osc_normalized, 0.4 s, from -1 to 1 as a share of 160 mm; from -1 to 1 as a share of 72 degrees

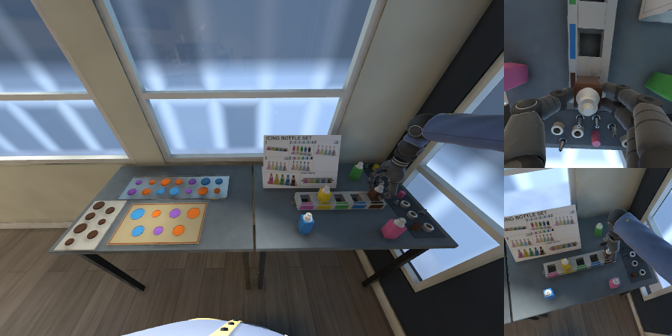R 818 -472 882, 0 0 -100, 97 23 0, 45, tips 0 -34 176, 15 33 178, -15 33 178. Base. Camera 139 12 1527, 73 17 -66, 23 -97 -1

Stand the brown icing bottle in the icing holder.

[0.001, -0.003, 0.067, 0.000, 0.000, 0.000, 0.34, 0.000, -0.025, 0.002, 0.000, 0.024, 0.001, 0.000, 0.031, 0.001, 0.000, 0.000, 0.000]
